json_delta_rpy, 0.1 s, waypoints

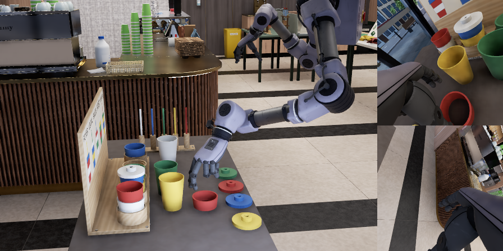R 420 -300 335, -12 -29 -95, 99 -8 -10, 96, tips 15 -12 123, 26 105 124, 5 106 125, -16 106 122, -40 102 103. L 292 556 91, 0 0 -100, -35 -94 0, 93, tips 15 7 124, 25 -101 125, 5 -101 125, -11 -40 66, -27 -37 59. Base. Camera -201 1726 670, 40 -86 -30, -91 -42 -2

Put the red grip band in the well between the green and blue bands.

{"right": {"position": {"x": 0.2, "y": 0.3, "z": 0.2}}, "left": {"position": {"x": 0.0, "y": 0.1, "z": -12.0}, "thumb": {"thumb_x": 0.1, "thumb_y": -0.9, "thumb_z": 0.1}, "index": {"index_x": 0.4, "index_y": 0.6, "index_z": 0.0}, "middle": {"middle_x": 0.0, "middle_y": 0.3, "middle_z": 0.0}, "ring": {"ring_x": -0.2, "ring_y": -0.1, "ring_z": -0.8}, "little": {"little_x": -0.3, "little_y": 0.1, "little_z": 0.1}}, "base": {"forward": 0.0, "left": -0.1, "turn_left": 0.0}}
